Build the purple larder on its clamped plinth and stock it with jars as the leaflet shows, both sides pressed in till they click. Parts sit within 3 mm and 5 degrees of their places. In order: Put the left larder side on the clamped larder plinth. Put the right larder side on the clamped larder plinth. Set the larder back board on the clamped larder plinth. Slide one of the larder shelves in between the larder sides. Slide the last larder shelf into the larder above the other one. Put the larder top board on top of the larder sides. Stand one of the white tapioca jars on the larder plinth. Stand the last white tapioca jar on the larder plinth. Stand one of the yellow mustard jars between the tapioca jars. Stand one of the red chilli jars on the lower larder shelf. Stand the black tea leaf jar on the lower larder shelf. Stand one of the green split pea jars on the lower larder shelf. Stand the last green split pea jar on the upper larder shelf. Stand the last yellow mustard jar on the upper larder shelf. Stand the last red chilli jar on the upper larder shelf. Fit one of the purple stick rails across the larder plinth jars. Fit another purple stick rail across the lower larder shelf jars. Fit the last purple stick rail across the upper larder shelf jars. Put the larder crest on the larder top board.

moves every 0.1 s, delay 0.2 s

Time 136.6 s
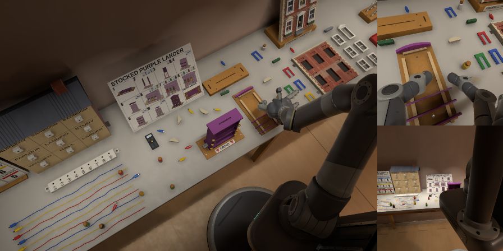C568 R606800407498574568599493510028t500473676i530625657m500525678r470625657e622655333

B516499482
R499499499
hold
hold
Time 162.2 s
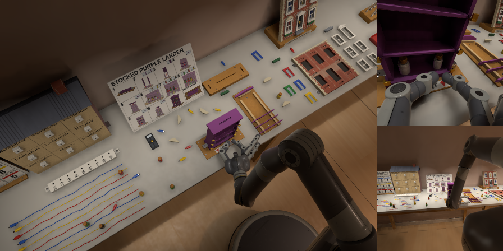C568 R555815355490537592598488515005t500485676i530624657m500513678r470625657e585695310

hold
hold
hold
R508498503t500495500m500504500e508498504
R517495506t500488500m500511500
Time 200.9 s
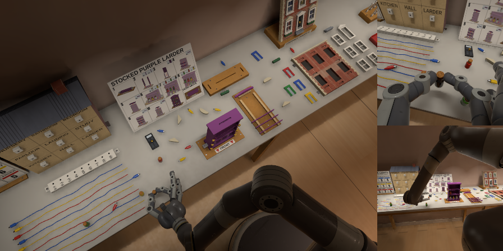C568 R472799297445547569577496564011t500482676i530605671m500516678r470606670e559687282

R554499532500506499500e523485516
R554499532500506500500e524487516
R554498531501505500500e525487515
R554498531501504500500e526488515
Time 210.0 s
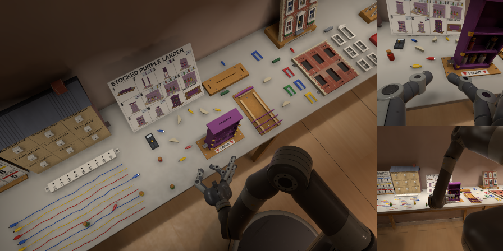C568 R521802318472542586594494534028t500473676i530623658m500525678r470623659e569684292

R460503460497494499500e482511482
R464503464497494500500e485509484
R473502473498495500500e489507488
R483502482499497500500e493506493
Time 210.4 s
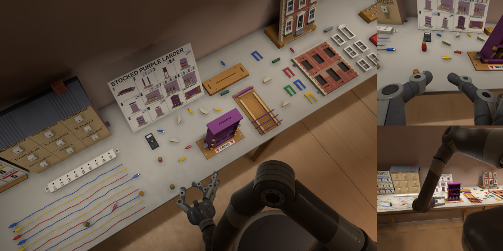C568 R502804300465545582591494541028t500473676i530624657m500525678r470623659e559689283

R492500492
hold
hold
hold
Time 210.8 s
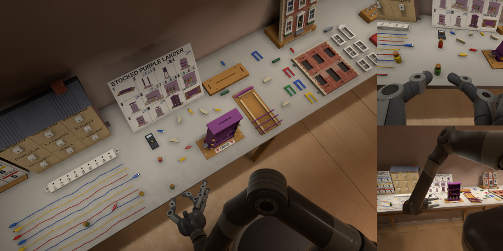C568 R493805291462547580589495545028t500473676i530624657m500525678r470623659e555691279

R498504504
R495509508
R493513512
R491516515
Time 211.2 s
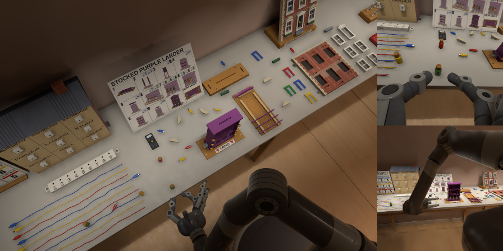C568 R493805292462547580589495546028t500473676i530625657m500525678r470623659e555692279

R491516515
R492513514
R493510513e502511509
R495508512
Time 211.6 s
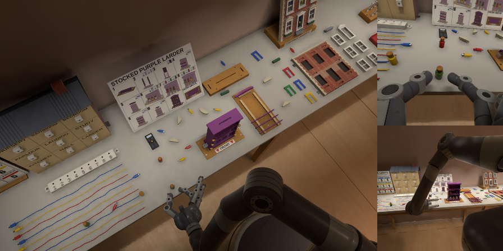C568 R489812298462547580589495546028t500473676i530625657m500525678r470623659e554698282

R496506510
R496505507
R498502504
R499500502
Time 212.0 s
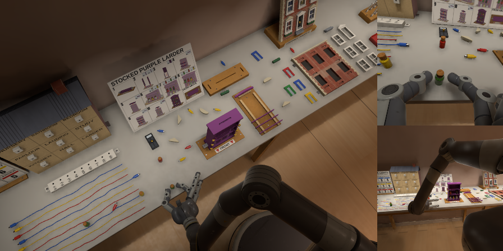C568 R487816303462547580589495546028t500473676i530625657m500525678r470623659e555702284

hold
hold
Rt500504500m500496500r500502498
Rt500511500m500489500
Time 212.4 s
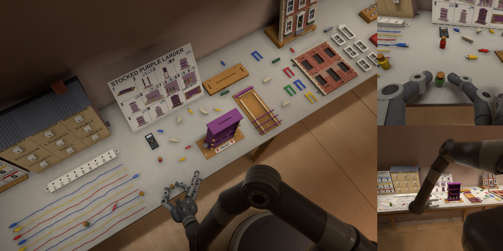C568 R486816304462547580589495546028t500473676i530625657m500525678r470623659e555702285

Rt500502499i500498502m500496499r500501499
Rt500502500i500501500m500498500r500502498
Rt500504500m500496500
Rt500503501m500497501r500503497
Rt500504500m500496500
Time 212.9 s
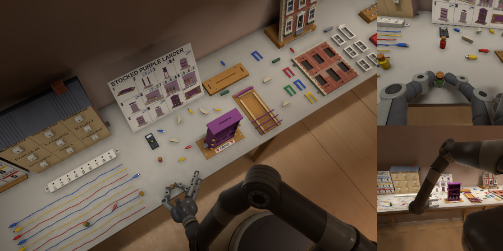C568 R486816304462547580589495546017t500478675i530624657m500519677r470622660e555702285

Rt500501500m500498499
Rt500503498i500498502m500494497r500501499
Ri500495505r500498502
Rt500504499i500493506m500493498r500496503
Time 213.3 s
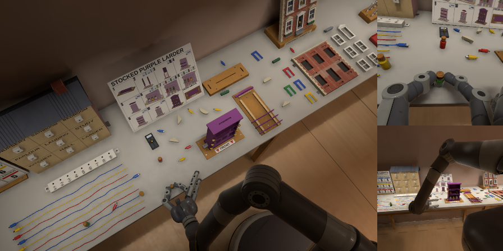C568 R486816304462547580589495546013t500480676i530624657m500517678r470621660e555702285

Rt500504499i500493506m500494499r500496503
R501499500i500494505r500496503
R501494500i500496503r500495504
R500487500r500494504
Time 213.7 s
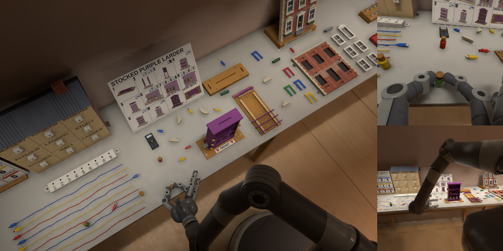C568 R486816304462547580589495546012t500481676i530618663m500516678r470617664e555702285

R500481500r500496503
R500478500r500499500
R500481500r500498501e507486502
R500486500
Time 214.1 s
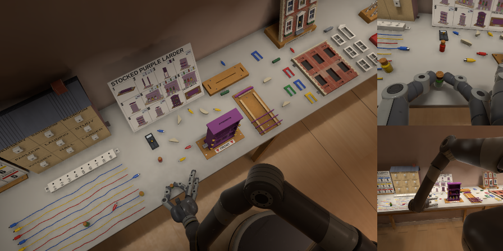C568 R486811304461547580589495546012t500481676i530611668m500516678r470611668e556698284

R500493501r500496502
hold
R500500500i500503498r500496502
hold
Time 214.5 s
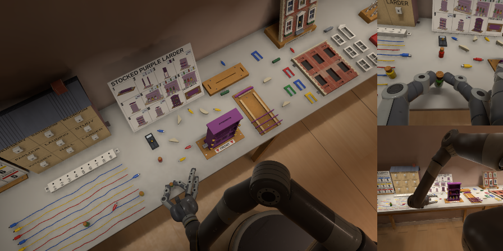C568 R486805304461547580589495546012t500481676i530611668m500516678r470609669e559693285

R501500501
R508499505
R517498510
R528496518
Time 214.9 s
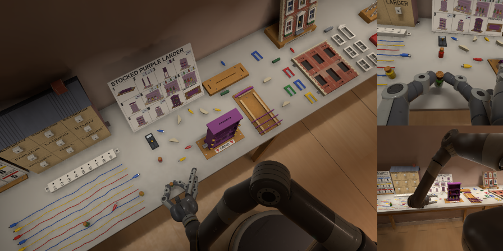C568 R486805305462547580589495546012t500481676i530613667m500516678r470605671e559693285

R538494525e523484519
R546492529e529481522
R549491530e531479519
R550490529e533479517
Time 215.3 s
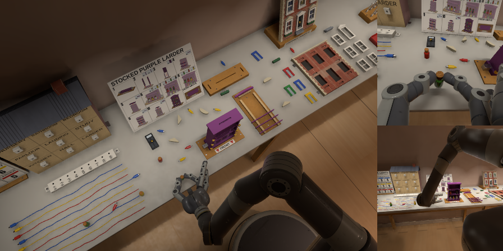C568 R503802315461547579589495546012t500481676i530614666m500516678r470605671e569685293

R550489528
R550489530
R549490531
R545492534e538484513
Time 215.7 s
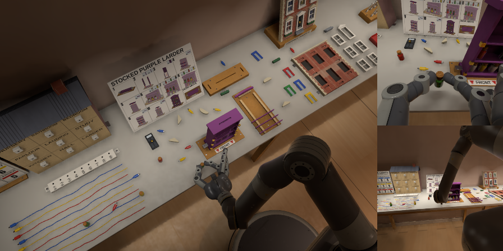C568 R523798326461547579589495546012t500481676i530614666m500516678r470605671e580678298

R541493537
R536494539
R529496536
R520497528
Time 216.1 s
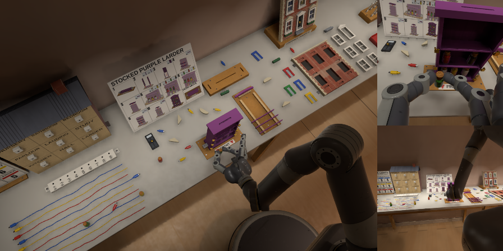C568 R543795341461547580589495546012t500481676i530614666m500516678r470605671e597670303

R512499519
R505499509
hold
hold
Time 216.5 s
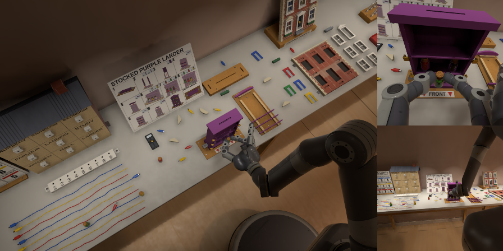C568 R551794352461547579589495546012t500481676i530614666m500516678r470605671e607667305

R500500500
R499500501
R497500506
R494501510
R492501513
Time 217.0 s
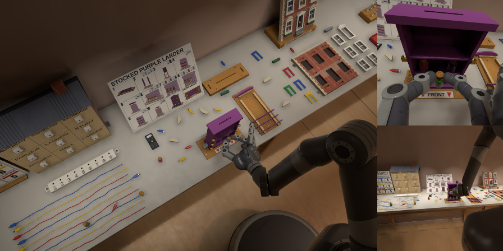C568 R551794352461547580589495546012t500481676i530614666m500516678r470605671e607667305

R491501514
R493502511
R496502507499500500500
R498501503
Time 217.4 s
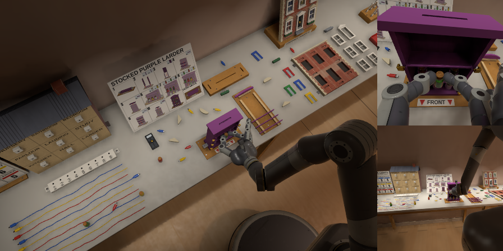C568 R547794358462547580589495546012t500481676i530614666m500516678r470605671e606668305

hold
R500500500
hold
Rt500503499m500495498
Rt500501500m500498500
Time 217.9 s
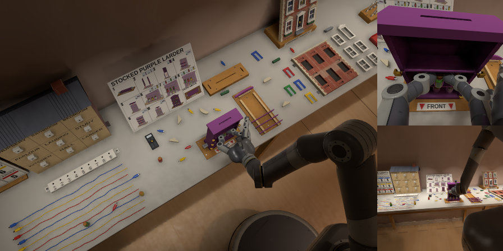C568 R546795360462547579589495546012t500481676i530614666m500516678r470605671e606669305

R500501500t500499500m500501500
Rt500498500m500502500
R501500499t500496500m500503500
R502500497
R503500496t500498500i500501499m500503500r500502499
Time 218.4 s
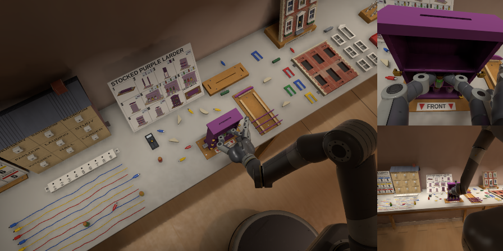C568 R546795360462547579589495546015t500479676i530614666m500518679r470605671e606669306

R504500493i500506495r500511493
R506500489r500513491
R507500488i500510492r500514490
R506500491r500510492
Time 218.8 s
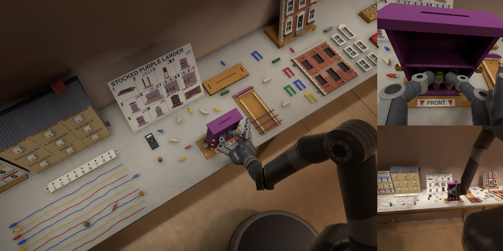C568 R548795357462547579589496546020t500477676i530614666m500520679r470611668e606669305

R503500495i500508493r500507495
Rr500504497
R500500500
Ri500503497
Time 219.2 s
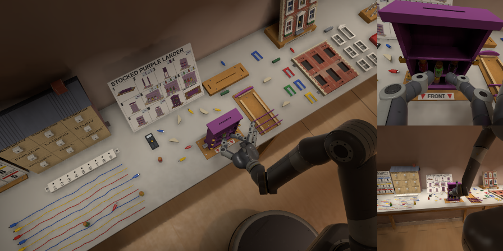C568 R550795354461547579589496546021t500477676i530622659m500521679r470623658e606668305

hold
hold
hold
R500501500
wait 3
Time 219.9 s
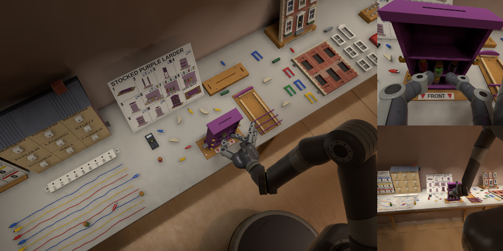C568 R550795354462547579589495546021t500477676i530622659m500521679r470624657e606668305

Rt500505500i500503497m500494499
hold
Rt500505500m500494500
Rt500505500i500503497m500496500
Rt500503499i500502498m500496499
Rt500503500i500503497m500498500
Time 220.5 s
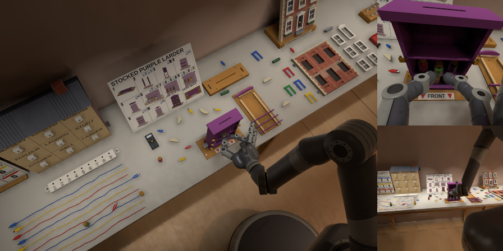C568 R550795354462547579589495546011t500481676i530622660m500516678r470624657e606669305

R499503501502500501500t500502499i500503497m500496498
R498509504506499502500t500501500i500504496m500500501
R496512507508499503500i500505496m500501500
R494510508506500503500i500503497
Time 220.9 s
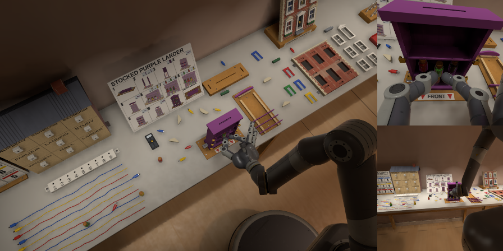C568 R550796354461546580589495546005t500484676i530621661m500512678r470624657e606670306

R494505509504500502500i500505496m500501500
R494502509i500502498
R495500508
hold
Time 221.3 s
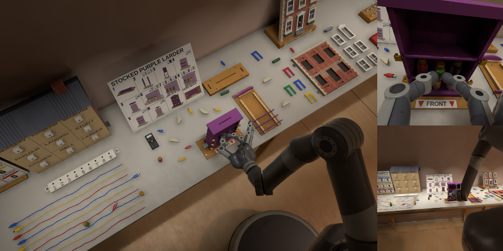C568 R547800358459537583589494546005t500484675i530623658m500513678r470624657e604680312

R502500498
R505500492
R509499486
R511498481
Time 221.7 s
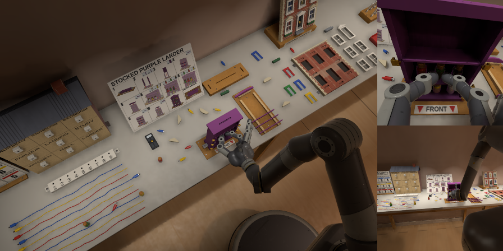C568 R547800359459537583589494546005t500484675i530624657m500513678r470624657e604680312

R512498481
R509499485
R505500491
R502500496
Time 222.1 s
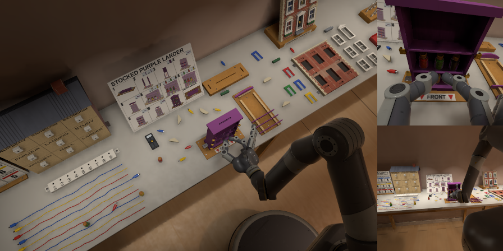C568 R551799352459537583589494546005t500484675i530625657m500513678r470624657e605679312

hold
R500500500
hold
R496500497500499500500t500491500m500509500
R489500492500498500500t500489500m500512500
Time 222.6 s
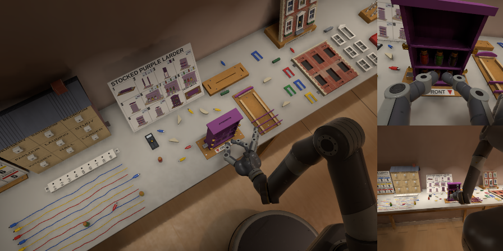C568 R552799349459537583589494546005t500485675i530625657m500513678r470624657e605680312

R478500483500497499500m500510500
R467500475500495499500
R459500469499493499500
R455500466499493499500
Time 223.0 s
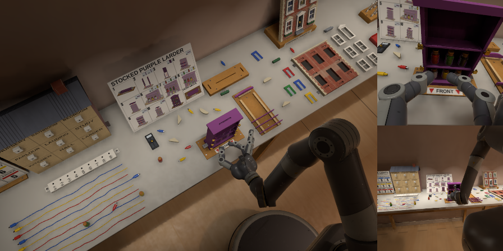C568 R543799342455538581586494551026t500475676i530625657m500524678r470624657e599681311

R453500465499493499500
R452500464499492499500
R453499464500492499500
R453499464500492499500
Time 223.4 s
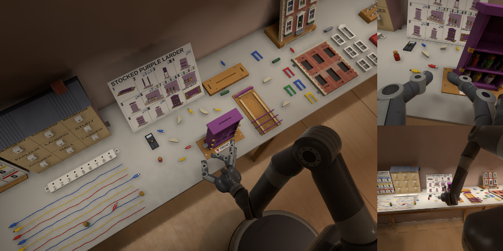C568 R524799329448539576581493559027t500474676i530625657m500524678r470624657e590682307

R453500464499492498500
R453500464499492498500e478504485
R453499464499492499500e479506486
R453499464499492499500e479506484
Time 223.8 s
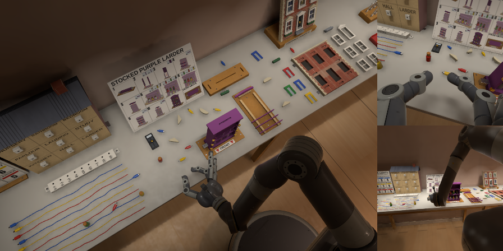C568 R503799313440541569573491568027t500474676i530625657m500524678r470624657e578684300

R453500465499492499500e480506483
R452500465499492499500e480507483
R451500467499492499500e481508484
R450501469499491499500
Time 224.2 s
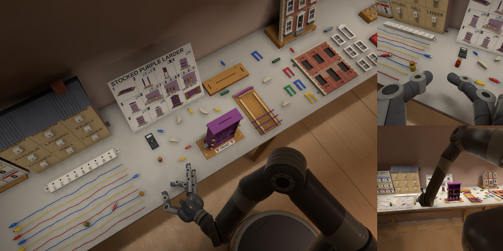C568 R481799297433542562564491576027t500474676i530625657m500524678r470624657e568687293

R450503471498490499500
R449503474498488500500
R447504476498488500500
R447505478498488500500
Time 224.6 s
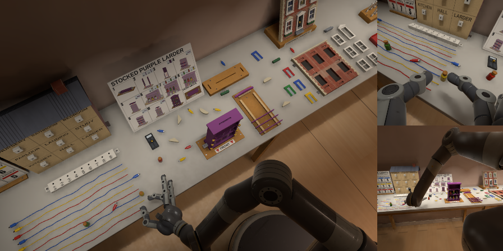C568 R458800284426544551553491584027t500474676i530625657m500524678r470624657e559691285

R446505479498487500500
R446505480498487499500
R448505480498488499500
R452504481499489500500
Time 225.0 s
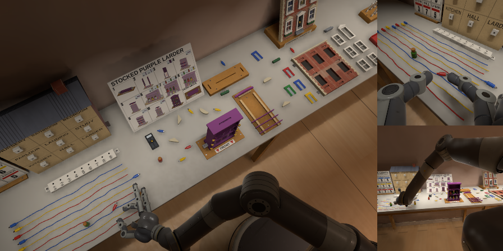C568 R433803274419546536538493592027t500474676i530625657m500524678r470624657e552699279

R461503485499491500500
R473502491499494500500
R485501496499496501500
hold
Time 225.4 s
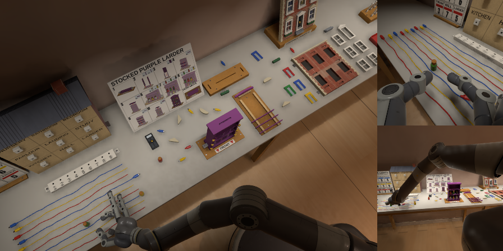C568 R412805265415547523523495597027t500474676i530625657m500524678r470624657e545709270

hold
R501500501500500500500
hold
hold
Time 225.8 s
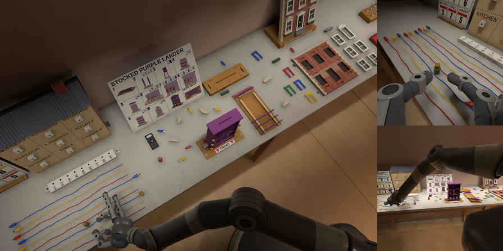C568 R411805265414546521522495597027t500474676i530625657m500524678r470624657e545711270

hold
hold
R500500501
hold
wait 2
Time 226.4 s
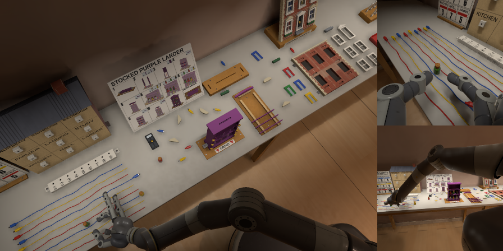C568 R411805265414546522522495597027t500474676i530625657m500524678r470624657e545711270

R496503500
R491508501
R485513501
R481516501
R481515501
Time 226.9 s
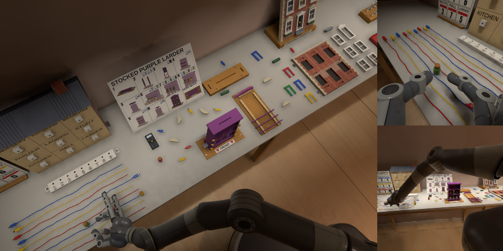C568 R409807266414547522522495597027t500474676i530625657m500524678r470624657e544713269

R483513501
R485509502
R487508503
R489507503
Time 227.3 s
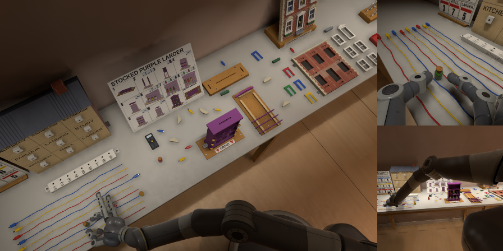C568 R400813266414547521522495598027t500474676i530625657m500524678r470624657e540724262

R492505502
R495501501
R499500500
hold
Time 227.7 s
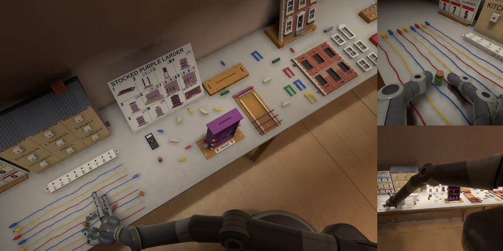C568 R395816267414547521522495598027t500474676i530625657m500524678r470624657e539732256

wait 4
R500499499
hold
hold
R500500500
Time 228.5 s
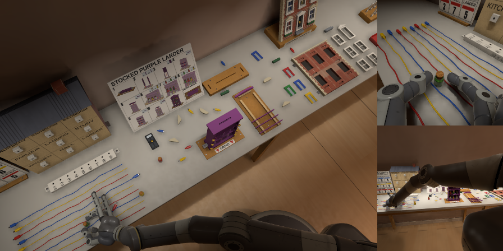C568 R395816267414546522522495597027t500474676i530625657m500524678r470624657e539733255

hold
Rt500508500m500492500
Rt500501500m500498500
Rt500503499i500495504m500494498r500497502
Rt500504500i500501500m500495500r500500499
Ri500501499m500496500r500501499
